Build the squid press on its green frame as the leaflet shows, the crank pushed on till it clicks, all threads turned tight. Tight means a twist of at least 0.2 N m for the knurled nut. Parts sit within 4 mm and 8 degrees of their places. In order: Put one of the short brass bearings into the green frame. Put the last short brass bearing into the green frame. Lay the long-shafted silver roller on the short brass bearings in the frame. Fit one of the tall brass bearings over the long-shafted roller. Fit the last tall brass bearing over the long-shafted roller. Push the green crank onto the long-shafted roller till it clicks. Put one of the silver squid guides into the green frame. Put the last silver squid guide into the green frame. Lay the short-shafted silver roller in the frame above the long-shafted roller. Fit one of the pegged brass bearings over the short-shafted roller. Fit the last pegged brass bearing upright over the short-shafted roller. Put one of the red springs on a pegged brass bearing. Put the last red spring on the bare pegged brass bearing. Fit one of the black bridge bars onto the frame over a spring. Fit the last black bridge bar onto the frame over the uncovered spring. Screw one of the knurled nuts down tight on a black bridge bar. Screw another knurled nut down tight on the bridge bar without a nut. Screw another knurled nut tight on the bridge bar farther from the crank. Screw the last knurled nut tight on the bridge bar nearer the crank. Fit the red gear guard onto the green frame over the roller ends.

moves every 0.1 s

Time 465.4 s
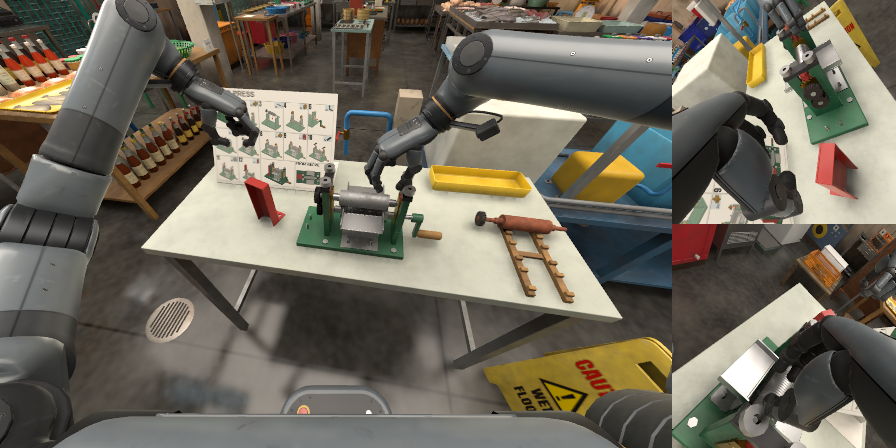C549 R533576345501600500400501498026t518528622i526571625m506570624r487540566e611519280 L445567370500600499401500488017t517477608i526430609m506456575r487460567e403561295 E500549

R529503504t492499500
R527500490t497498500 L503499499
R515499481500500500500t499496501
R500499479t501496501 L501499499
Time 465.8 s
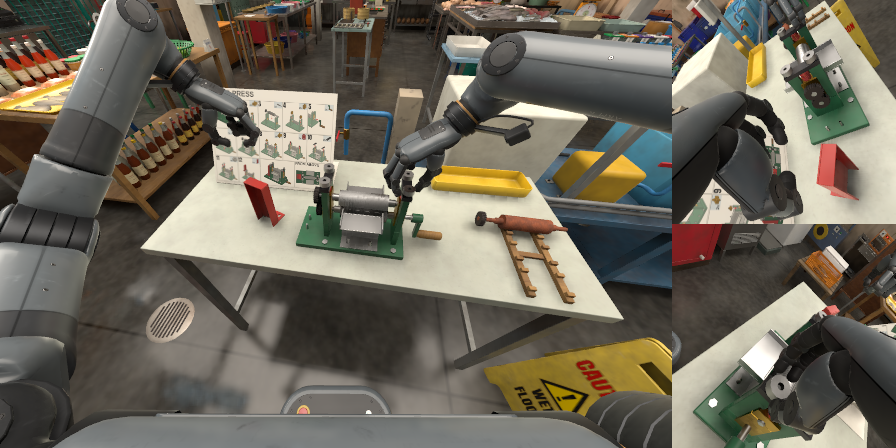C549 R541576340500600500400500497029t513525623i526571625m506570624r487540566e615521274 L445567370500600499401500488017t517477608i526430609m506456575r487460567e402561296 E500549

R486500483t503497501
R476500492e495494505 L499501501
R473500500t503503500
R476499510t501507499
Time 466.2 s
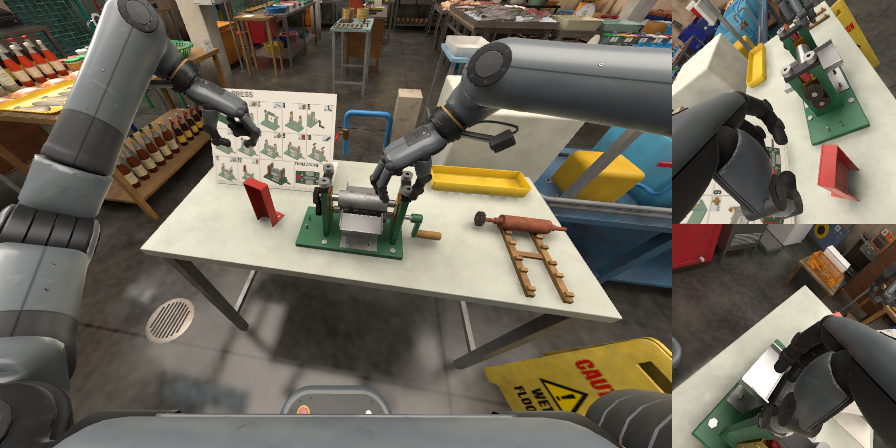C549 R533577337501600499400501498044t520510625i526571625m506570624r487540566e613519274 L445567370500600499401500488017t517477608i526430609m506456575r487460567e402561296 E500549

R483500518t499513499
R493500524t496521498 L496502501
R504499524t490526497
R515499520t484529497 L496503503
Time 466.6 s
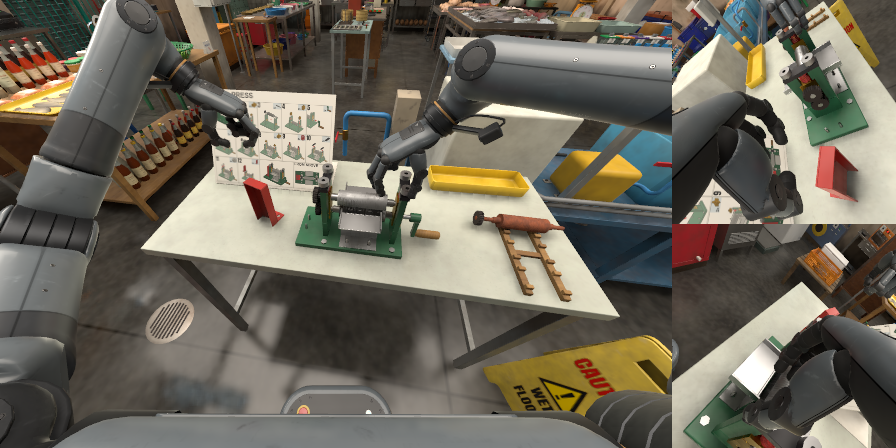C549 R533577343501600498400501499042t534512624i526571625m506570624r487540566e611520280 L444567370500600500401500488017t517477608i526430609m506456575r487460567e402561297 E500549

R520499514t480528496
R519499505t479524495
R513499498t480521495
R504500495t491516495 L499502502
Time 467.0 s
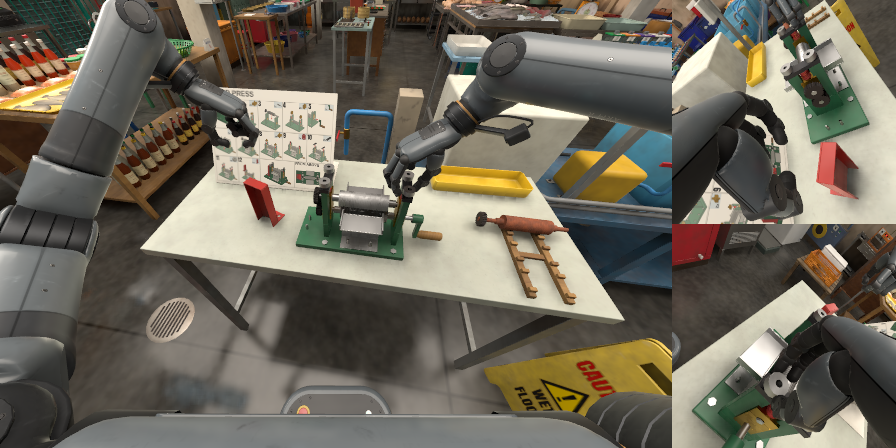C549 R541577341500600499400500498022t511532621i526571625m506570624r487540566e615521273 L444568369500600499401500488017t517477608i526430609m506456575r487460567e402561294 E500549

R500498496t497509497 L500499499
Rt500506498 L501498499
R499499499t504504500
R498499502t506502500 L500501501
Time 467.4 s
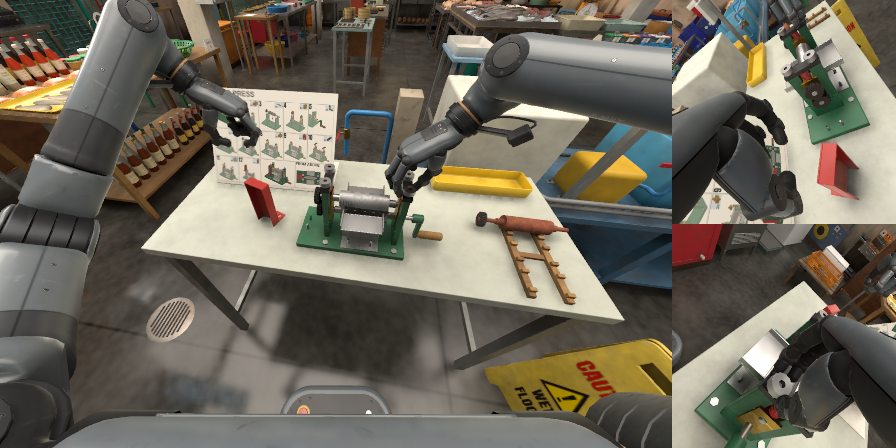C549 R542577341500600499400500498021t508533621i526571625m506570624r487540566e615521273 L445567370500600499401500488017t517477608i526430609m506456575r487460567e402561295 E500549

R496498507t506500501e494496507
R495493509t505498501
R496484505t505497501
R499481498t504496501
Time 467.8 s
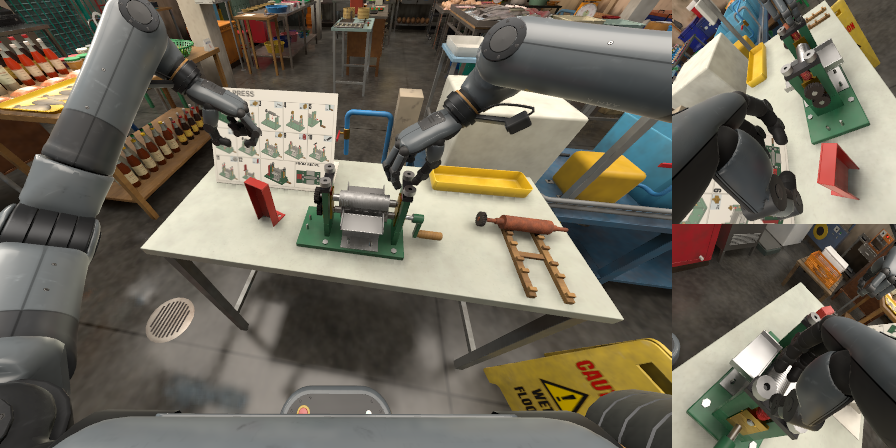C549 R540573344500600499400500497023t515531622i526571625m506570624r487540566e614520275 L445568370500600499401500488017t517477608i526430609m506456575r487460567e403561295 E500549

R503488492t502494501
R503496491t500494501 L499499498
R502499495
hold
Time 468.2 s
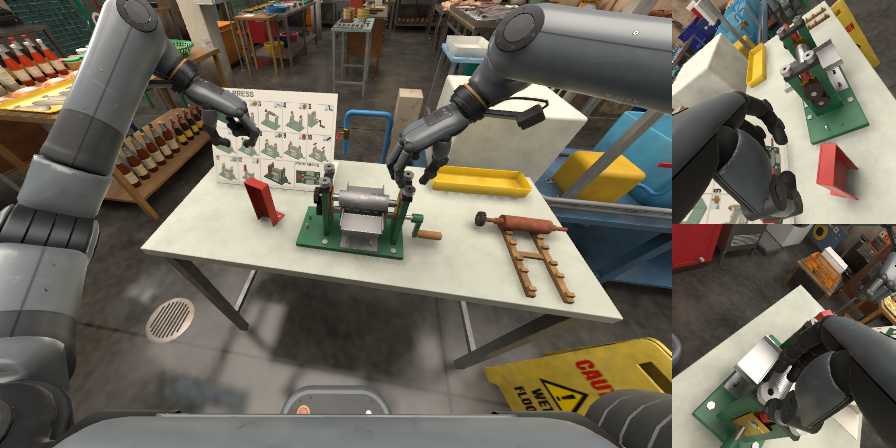C549 R541570341500600500400500497030t517524623i526571625m506570624r487540566e615519273 L445567370500600499401500488017t517477608i526430609m506456575r487460567e402561295 E500549

hold
hold
R500505499
R500510499
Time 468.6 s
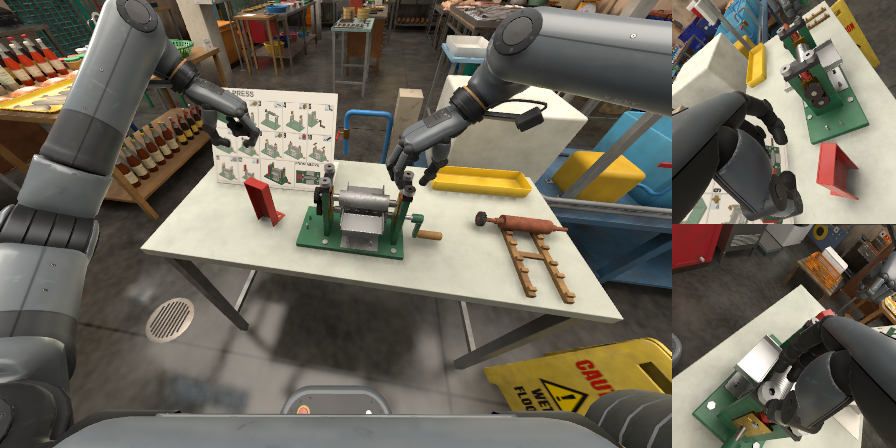C549 R541572341500600499400500497030t516524623i526571625m506570624r487540566e615519273 L445567370500600499401500488017t517477608i526430609m506456575r487460567e402561295 E500549

R500512499
R500512500
hold
R500502499 L500500500
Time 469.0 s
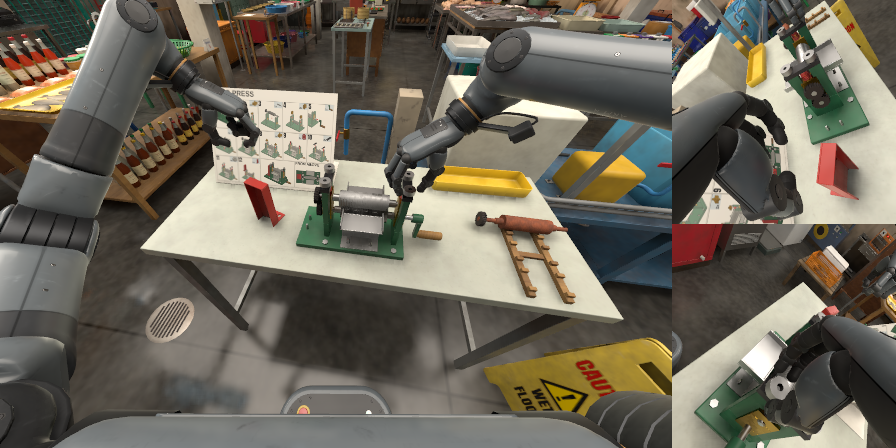C549 R541575341500600499400500497030t516524623i526571625m506570624r487540566e615521273 L445567370500600499401500488017t517477608i526430609m506456575r487460567e402561295 E500549

R500500499
hold
Rt500503500i500498500m500497500
R500501501t500509500i499492500m500492500
R501502501t500511500i499488500m500488500
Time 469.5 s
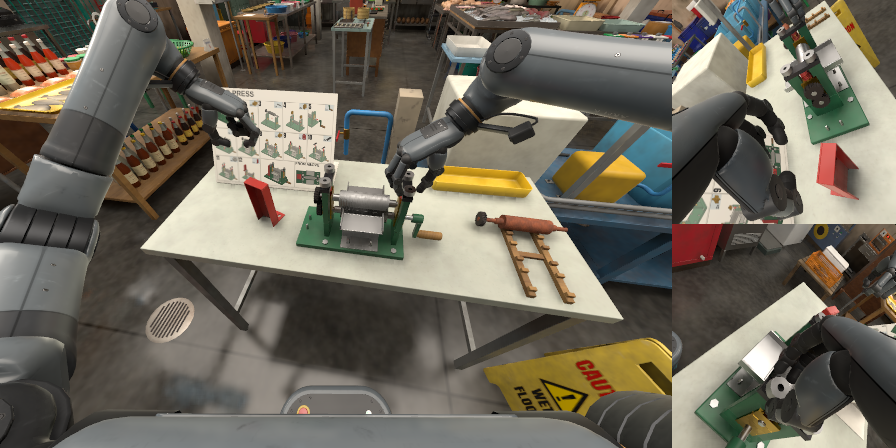C549 R541576341500600499400500497024t516527624i525568625m506567625r487540566e615521273 L445567370500600499401500488017t517477608i526430609m506456575r487460567e402561295 E500549

R500502500500501500500t501503499i500499499m500499499
Rt502515495i500496498m500497497r500500498 L500500500
Rt504529488i499488495m500490494r500500497
R500500500500502500500t505536483i499483494m500485493r500500497
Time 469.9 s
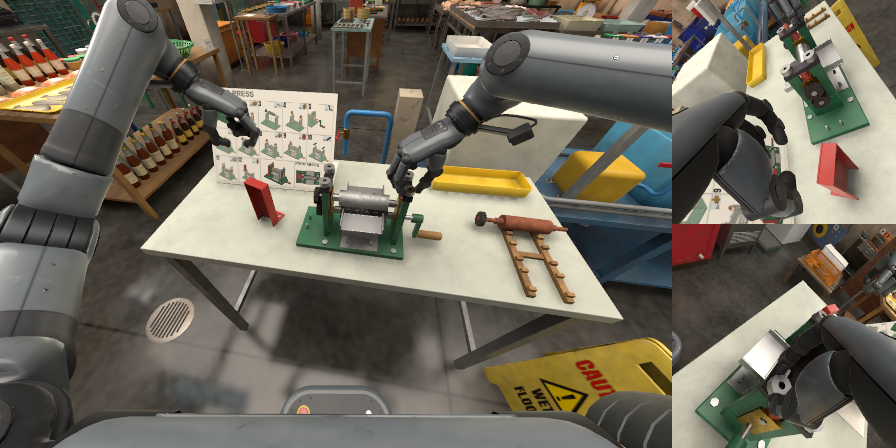C549 R542576341501600499400501498016t517531623i525565624m506563623r487540565e615521273 L445567370500600499401500488017t517477608i526430609m506456575r487460567e402561295 E500549

R499500499500511500500r500500497
R498499500500521500500t505535484i498480493m500484493r500500497
R498499500500526500500r500500497
R498499500500527500500t506535483r500500497e506495482
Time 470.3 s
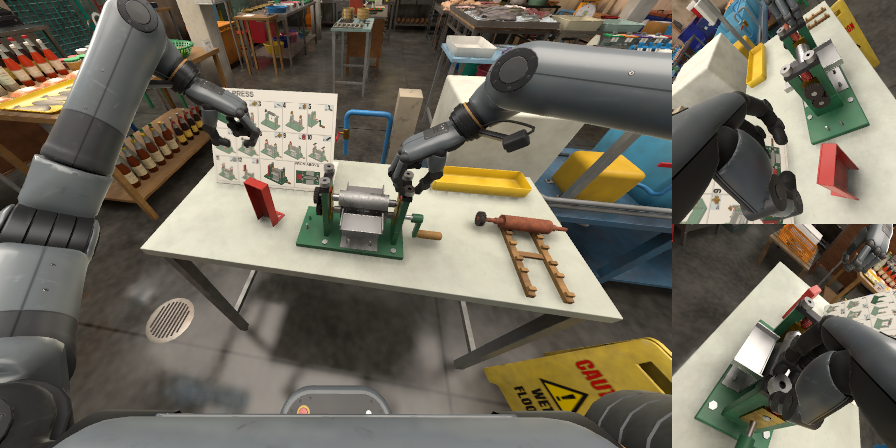C549 R542576341501600499402501519015t516532623i525564624m506562623r487540561e618520267 L445567370500600499401500488017t517477608i526430609m506456575r487460567e402561295 E500549

R499500500501527500500r500500497
R499500501501526500500
R499500501500526500500
R499500501500527500500r500501499
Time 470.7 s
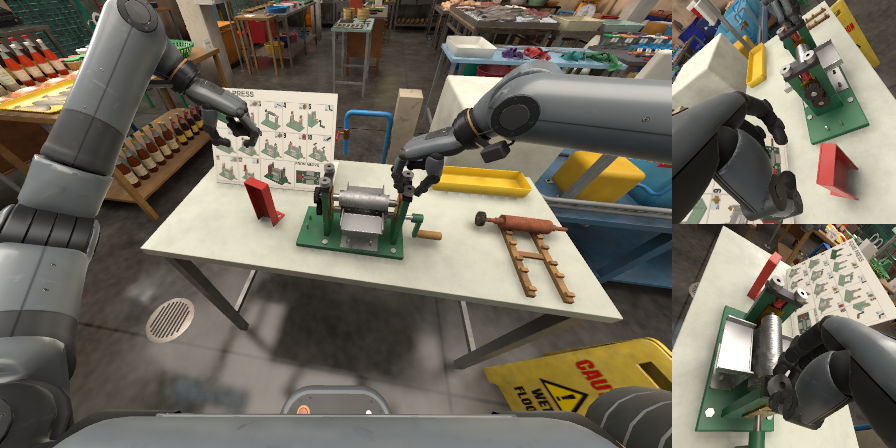C549 R542576341501600499417501555015t516532623i525564624m506562623r487540558e620519261 L445567370500600499401500488017t517477608i526430609m506456575r487460567e402561296 E500549

R499499501501527501500
R499499501501527500500
R499499501500526500500r500501499
R499499501500526500500
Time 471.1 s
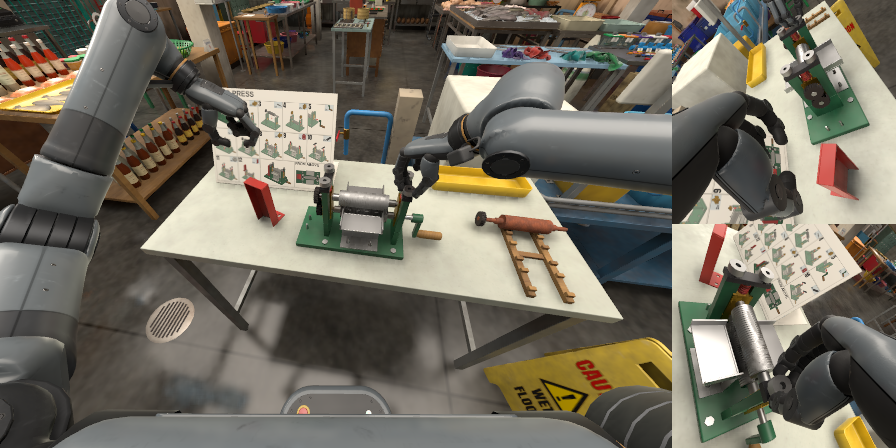C549 R541576341500600499448501586015t515532623i525564624m506562623r487541557e621520259 L445567370500600499401500488017t517477608i526430609m506456575r487460567e402561295 E500549

R499499501501527500500e496495506
R500499501501527500500
R500499502500526500500
R500499502500526500500
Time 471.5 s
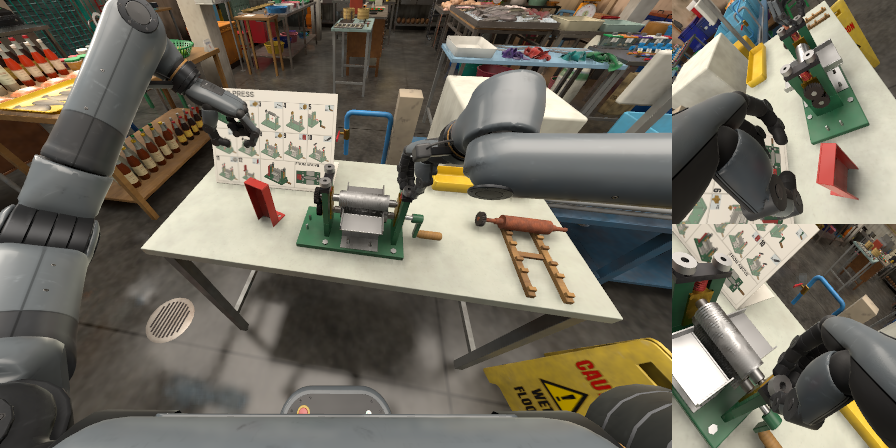C549 R541576341500600499485501599015t515532623i525564624m506562624r487542557e619518262 L445568370500600499401500488017t517477608i526430609m506456575r487460567e402561295 E500549

R500499501500527499500
R500499501500527499500
R500499501500527499500t509533485i499483494m500485493r500501500
R501500501500527500500t510534484e483490520
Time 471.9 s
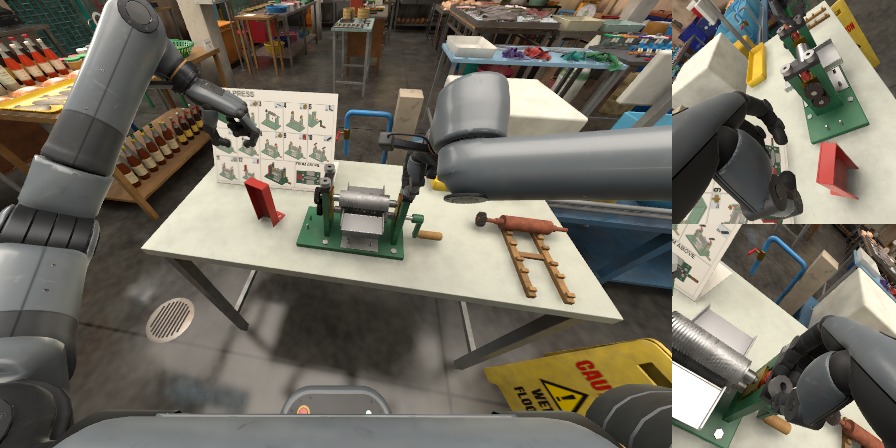C549 R541576341500600499524501597015t513532622i525563624m506563624r487542557e615516270 L445568370500600499401500488017t517477608i526430609m506456575r487460567e402561295 E500549

R501500501500527500500t511536483i499482493m500484492
R501499501500526499500
R501500501500520499500
R501500500500513500500
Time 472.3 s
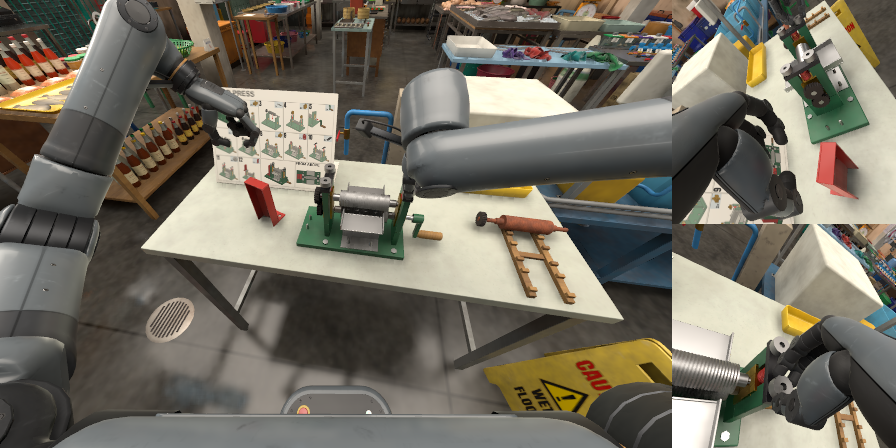C549 R541576341501600500556500583015t511532622i525563624m506563624r486543557e608512278 L445567370500600499401500488017t517477608i526430609m506456575r487460567e403561295 E500549

R501499500500510500500t514536482
R501500500499510500500
R500500500499510500500
R500499500500509500500
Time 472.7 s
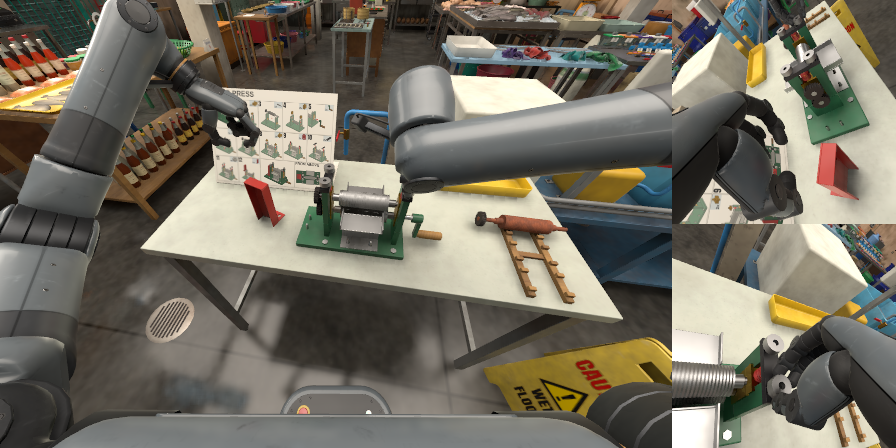C549 R541576341500600499567500574014t512532622i525563624m506562623r486543557e605512281 L445567370500600499401500488017t517477608i526430609m506456575r487460567e402561295 E500549

R500500500500509500500
R500500500500498500500t515536482
hold
hold
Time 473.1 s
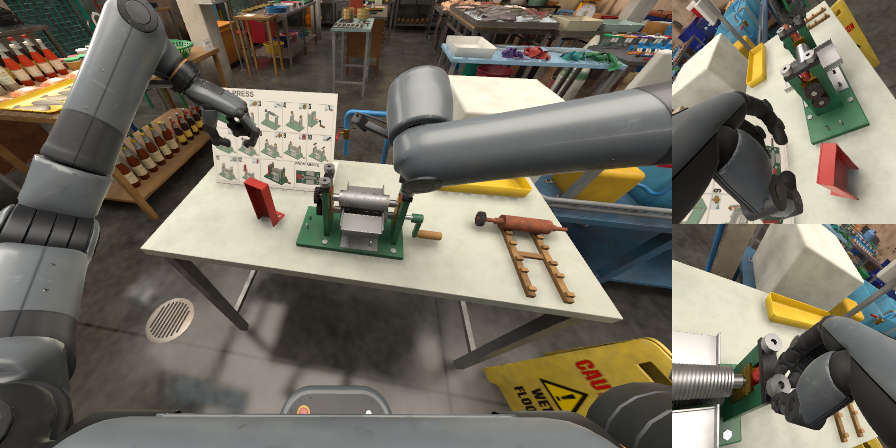C549 R541576341500600500568500574014t513532622i525564624m506561623r486543557e605512281 L445567370500600499401500488017t517477608i526430609m506456575r487460567e402561295 E500549

hold
hold
R499500501500507500500
R499500501500513500500t515536482i498481492m500486494
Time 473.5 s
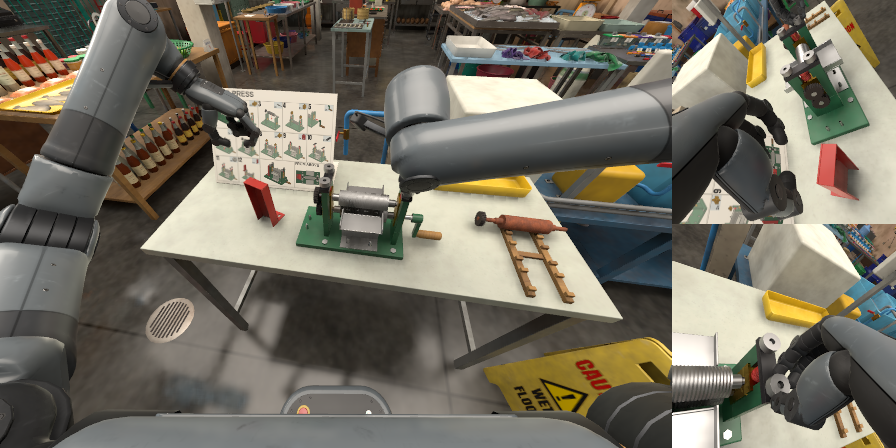C549 R541576341500600500572500569014t513532622i525564624m506561623r486543557e604512282 L445567370500600499401500488017t517477608i526430609m506456575r487460567e402561296 E500549

R499500501500510500500
hold
hold
hold
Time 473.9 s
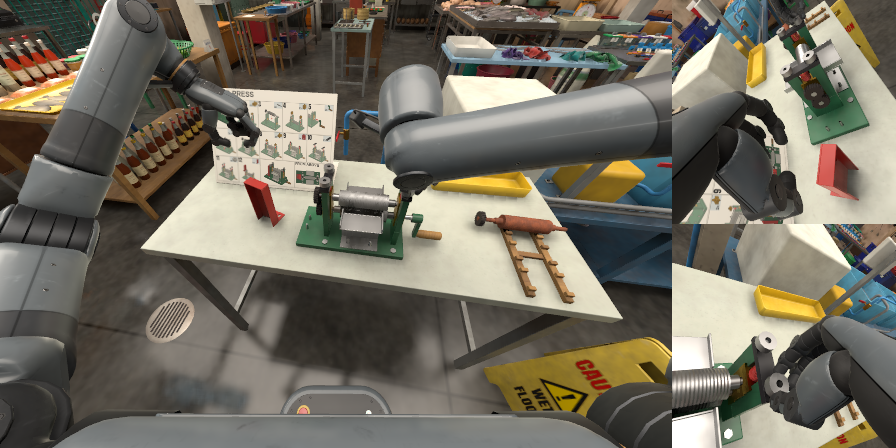C549 R542576340500600500576500565012t515532622i525565624m506558622r486543557e603511283 L445567370500600499401500488017t517477608i526430609m506456575r487460567e402561296 E500549

Rt514536482i498479492m500490495
Lt500503503i500496505
Lt499512512i501485514
Lt499525515i502473515
Lt500530510i503471508
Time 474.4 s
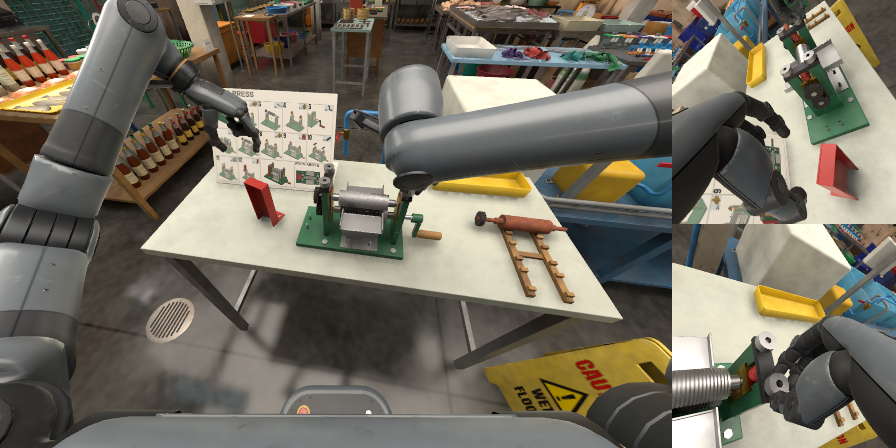C549 R542576340501600500576500565012t515532622i525565624m506558622r486543557e603511283 L445567370500600499401500488047t516495623i528407625m506456575r487460567e402561296 E500549

Lt501524502
hold
Li500498500
Rt515536481i498478491m500491495 Li500499500
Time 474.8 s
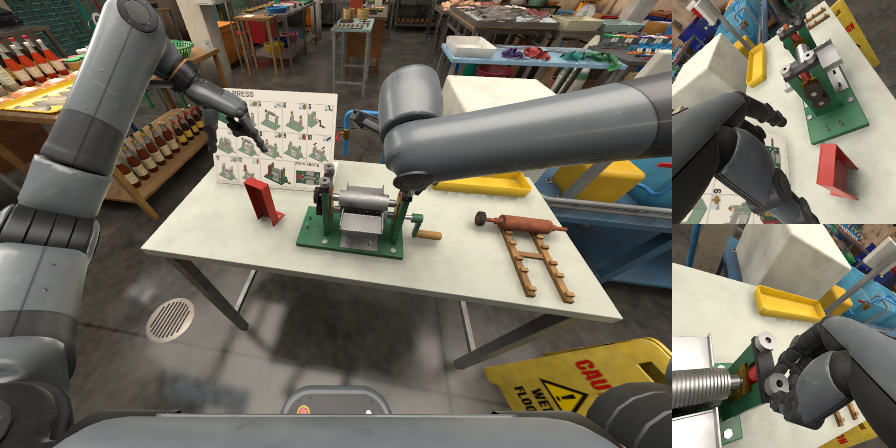C549 R542576340501600500576500565012t515532622i525565624m506558622r486543557e603511283 L445567370500600499401500488071t517513622i529395624m506456575r487460567e402561296 E500549

R499500501500500500500
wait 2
Rt514536482m500493497
R499500502t513531486i498480493m500494498
Rt506514496i499491498m500497499
Rt500499500i500501500m500501500
hold
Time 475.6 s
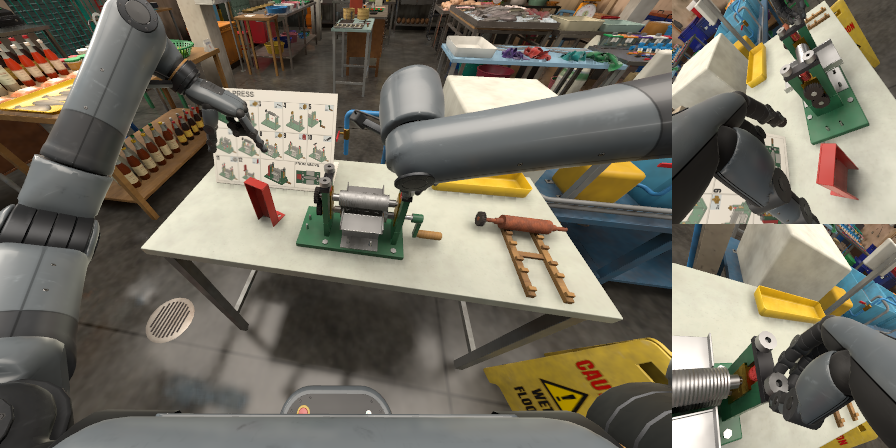C549 R542576340501600500575500566014t515531623i525566625m506558622r486543557e603511283 L445567370500600499401500488071t517513622i529395624m506456575r487460567e402561296 E500549

Rt501499500i500502500m500502500
Rt501499500i500502500m500503500
Rt502496500i500504500m500506500
Rt502492500i501506500m500511501r500499505
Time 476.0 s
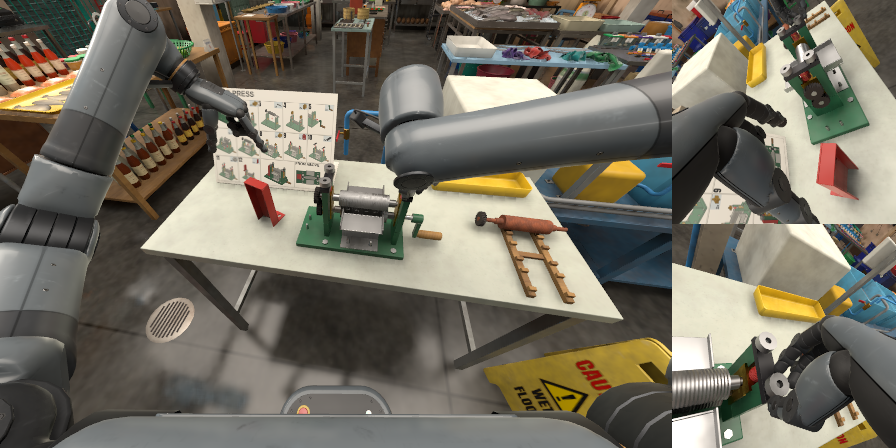C549 R542576340501600500576500565022t516527623i526570624m506563622r486543557e603511283 L445567370500600499401500488071t517513622i529395624m506456575r487460567e402561295 E500549

Ri500504500m500512502r500497506
Rt501496501i500501500m500507502r500498507
Rt500500501i500498500m500502501r500499505 Lt500498501i500502501
R500493501r500500504 L501501499500503500500t500493502i500507501
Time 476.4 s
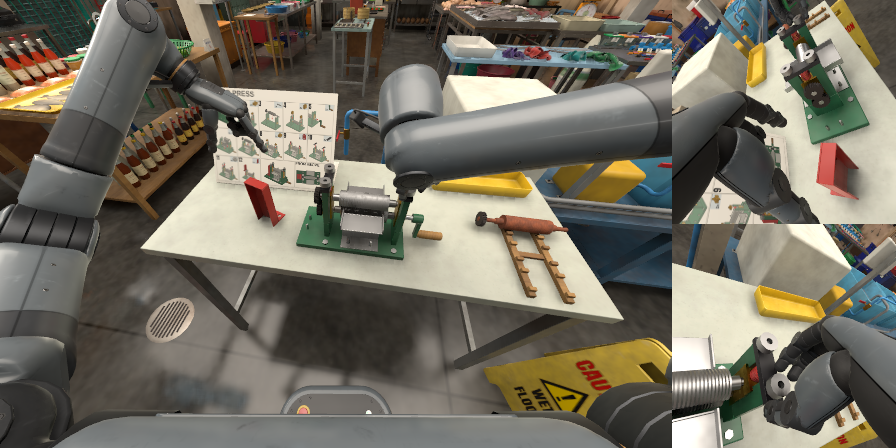C549 R542576340501600500576500565033t517522624i526572625m506572624r487540565e603511283 L445567370500600499401500488069t517512622i529396624m506456575r487460567e402561295 E500549

R499484503499501500500t500501500m500499500 L503503498500506500500t500489502i499511501
R498473508 L505505497500511500500i500506500e503495504
R497464514500500500500 L506506497500515500500i500504500e503491504
R498460519 L507507496500518500500t500497500i500503500e503488504
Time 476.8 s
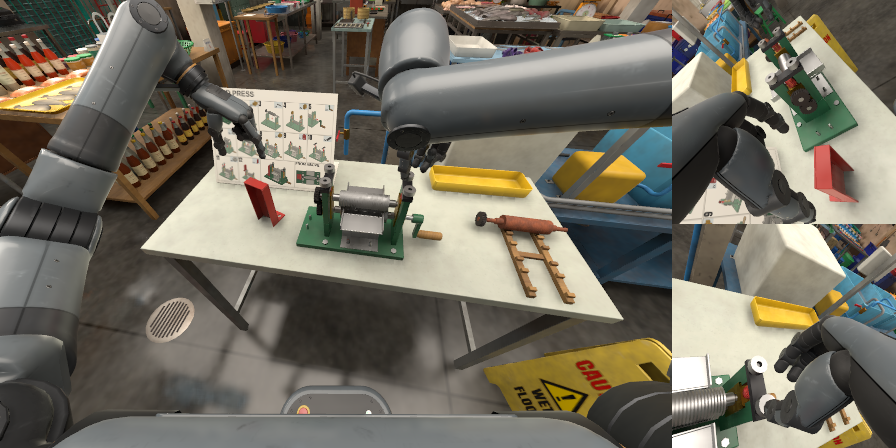C549 R541563345500600499576500565031t517523624i526571625m506571624r487540567e601508283 L447570369500600499400500506054t517502624i528406625m506456575r487460567e404559297 E500549

R498462520 L507508496500518500500t499500500e504490504
R498470517 L507508496500518500500t500495501i500507501m500500499r500500499e506489507
R498479512 L507508496500517500500t500499500i500501500m500500501r500500501e506492505
R499489506 L506505497500513500500t500496500i500504500m500500499r500500499e505492504
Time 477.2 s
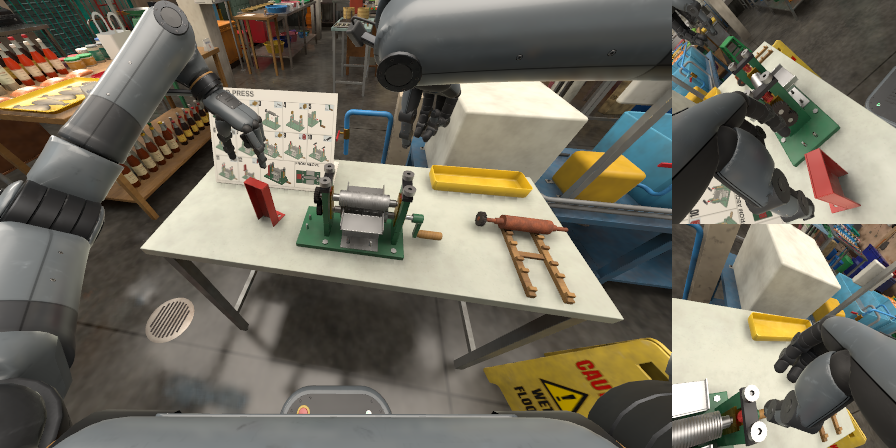C549 R540552351500600499576500565031t517523624i526571625m506571624r487540567e597505284 L450573367500600499404500529049t517499625i527411626m506456574r487460566e406555299 E500549

L504503497500509500500t500492500i499509500m500500497r500500497e503493503
L502502498500505500500t499501499i500497499m500500501r500499500e501496501
Lt500504499m500500502r500500501
Lr500500502
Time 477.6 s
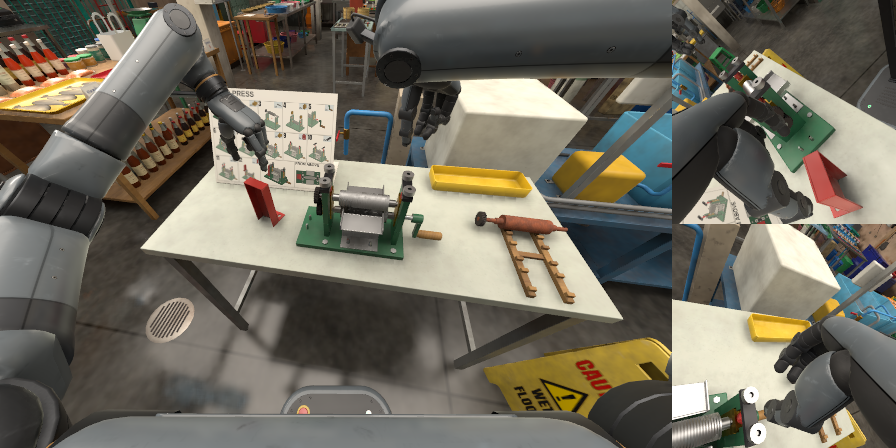C549 R540552352501600499576500565031t517523624i526571625m506571624r487540567e597505284 L451574366500600500407500538049t517498624i528409625m506456575r487460566e407553300 E500549

Lt500502500i500498500
hold
L500506500e498499499
L500513500e495497497
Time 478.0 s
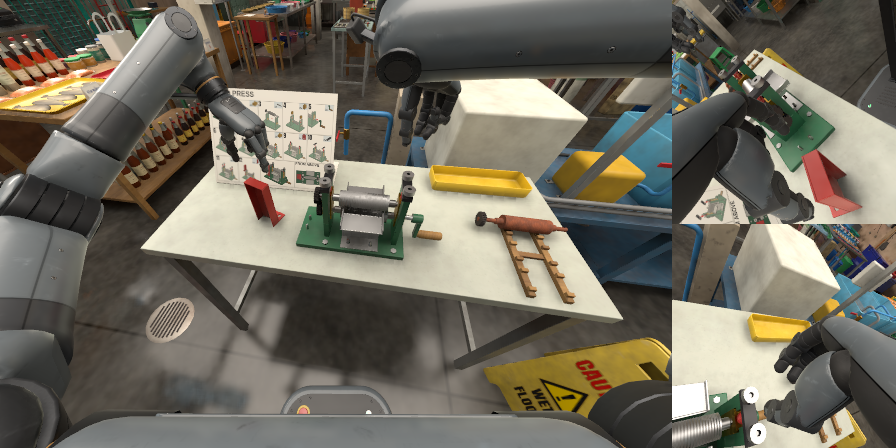C549 R540552352500600499576500565031t517523624i526571625m506571624r487540567e597505284 L451576367500600499407500537051t517499624i528408625m506456575r487460567e406553299 E500549

L500522500e495504496
L500529500500501499500e496510496
L500529500
L499524500
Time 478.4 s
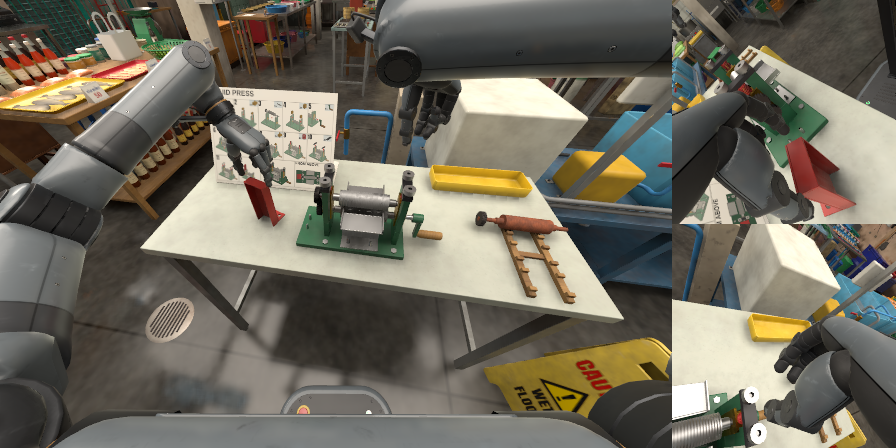C549 R540551352501600499576500565031t517523624i526571625m506571624r487540567e597505284 L451587367500600499408501538051t517499624i528408625m506456575r487460567e405556298 E500549

L500517500
L500513499
L500507500
L500503500
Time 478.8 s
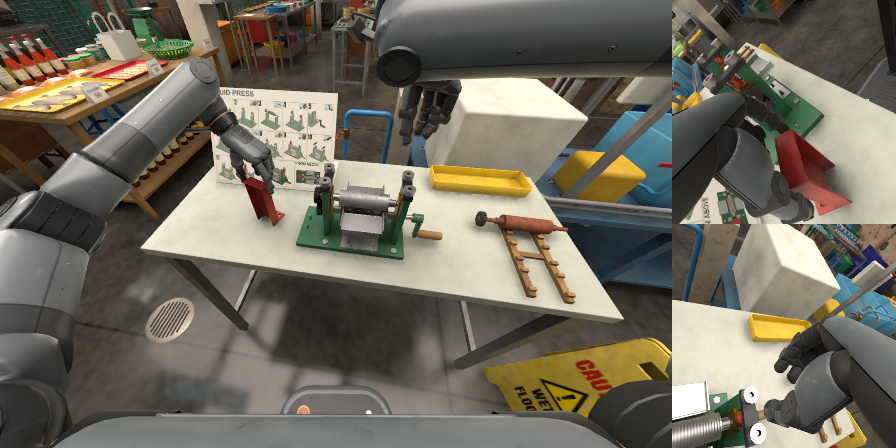C549 R540551352500600499576500565031t517523624i526571625m506571624r487540567e597505284 L451592367501600499408501538051t517499624i528408625m506456575r487460567e404558297 E500549

hold
Lt500499500i500503500
Lt500494500i499508500
R500500500 Lt500489500i499513500
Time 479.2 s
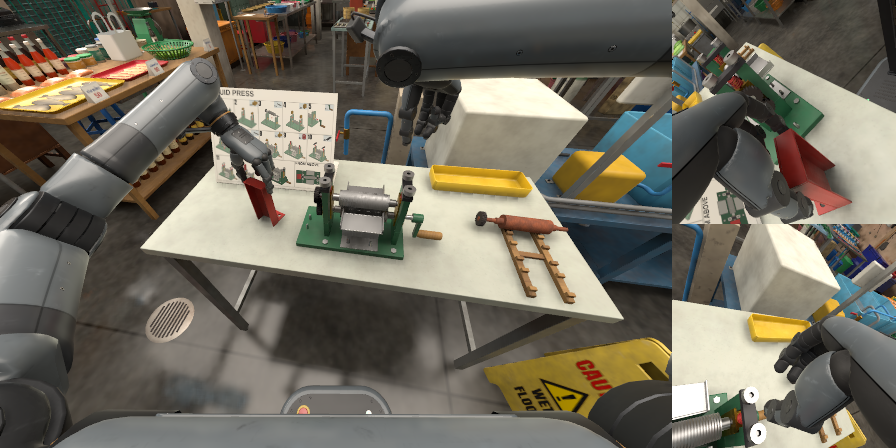C549 R540551352501600499576500565031t517523624i526571625m506571624r487540567e597505284 L451592367500600499408501538044t517496624i527414625m506456575r487460567e404559297 E500549

Lt500489500i499506500
Lt500499500i500501500
Lt501496500i500507500m500500499r500500499
Lt501489500i499516499m500500497r500500497
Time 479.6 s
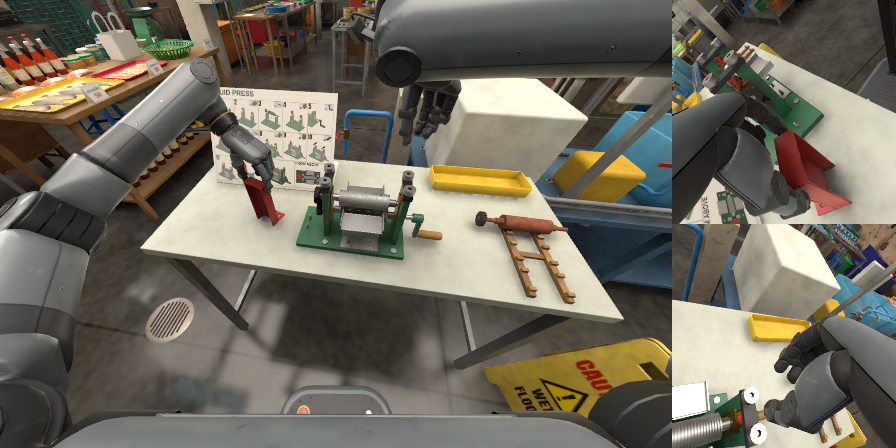C549 R540551352501600499576500565031t517523624i526571625m506571624r487540567e597505284 L451592367500600499408501538039t517492624i527417625m506456575r487460567e404559297 E500549

Lt501481499i498521497
Lm500500497r500500497
Lt502478497i498521496m500500497r500500497
Lm500500497r500500497
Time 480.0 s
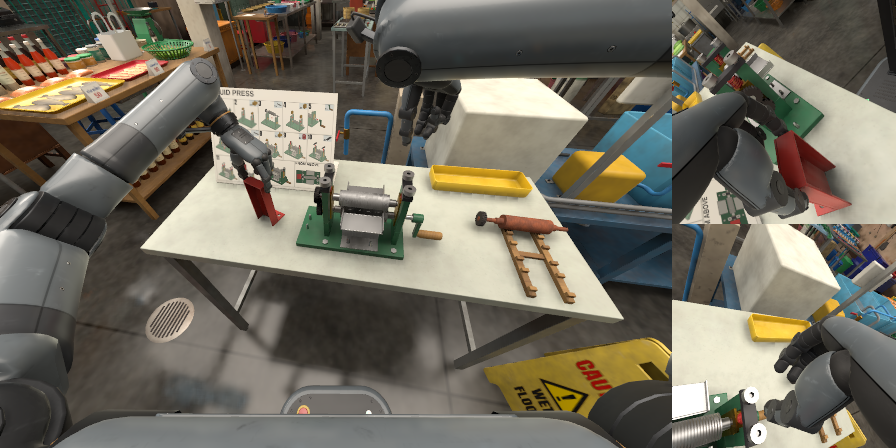C549 R540551352501600499576500565031t517523624i526571625m506571624r487540567e597505284 L451592367500600499408501538037t515491624i527420625m506456570r487460562e404559297 E500549

Lt504478498m500500497r500500497
Lm500500497r500500497
hold
L502492499m500500497r500499498
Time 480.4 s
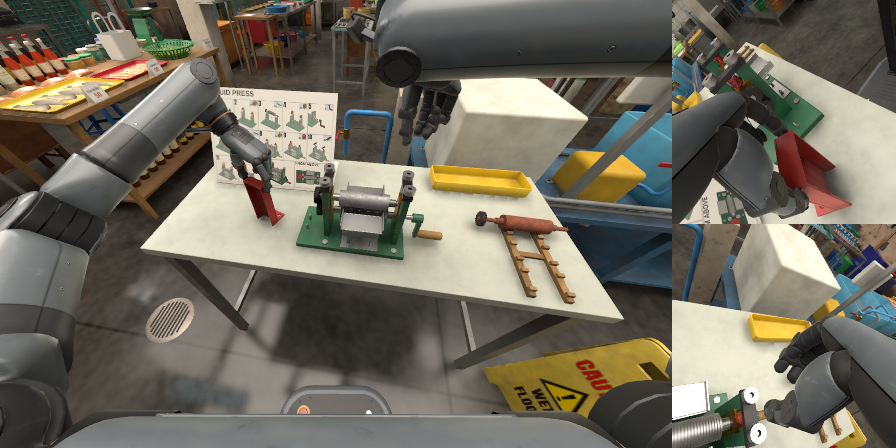C549 R540551352501600499576500565031t517523624i526571625m506571624r487540567e597505284 L451592367500600499408501538037t515491624i527420625m506456567r487460559e404559297 E500549

L504482499
L506481498500495500500m500500497r500499498
L507486498500488500500
L507492497500484500500
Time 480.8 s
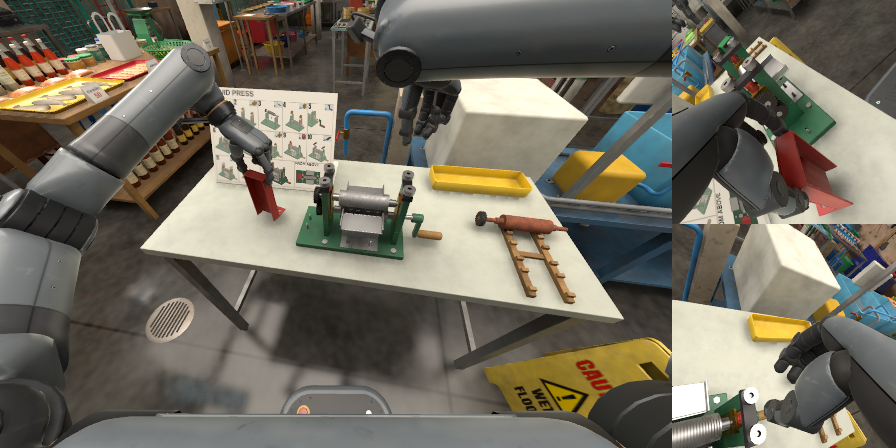C549 R540551352500600499576500565031t517523624i526571625m506571624r487540567e597505284 L453585366500600499405500530037t515491624i527420625m506456564r487458557e403557296 E500549

L507494497500482500500
L507495498500481500500
L509495498500482500500
L510497497500482500500e487498487
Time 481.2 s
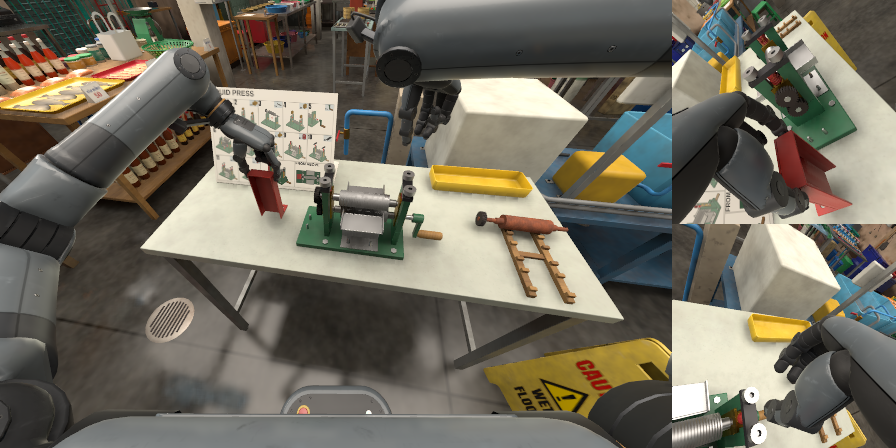C549 R540551352500600499576500565031t517523624i526571625m506571624r487540567e597505284 L457583365500600499400500500037t515491624i527420625m506456564r487458557e398557292 E500549

L509497496500481500500e486496486
L509497496500482500500
L510497497500482499500t505478498m500499500r500499500
L510497497500482499500
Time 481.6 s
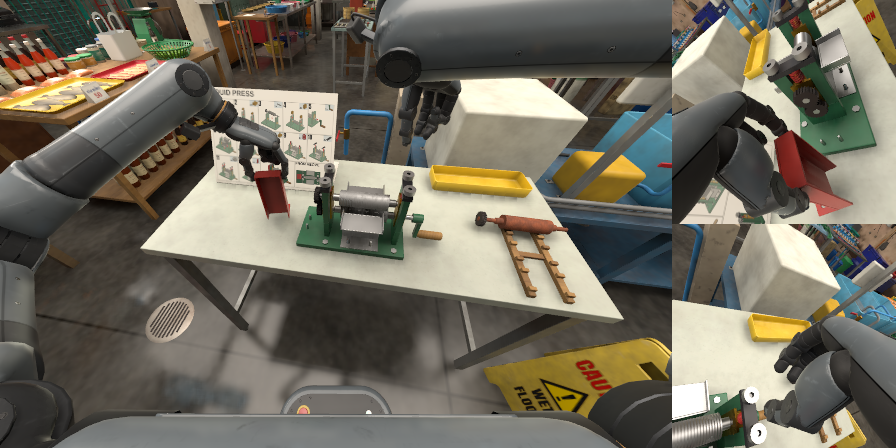C549 R540551352501600499576500565031t517523624i526571625m506571624r487540567e597505284 L461582364501600499404500473037t516492624i527420625m506455564r486458556e393556287 E500549

L510497497500482500500
L510497496500482500500
L509496497500481500500
L510496497500481500500
